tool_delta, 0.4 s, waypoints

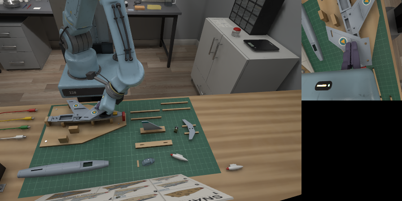R -165 482 455, -63 78 -4, -1 4 100, 0. Base. Camera 583, 4 70 72, 100 -6 0

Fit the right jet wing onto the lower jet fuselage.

R554460559505502487499
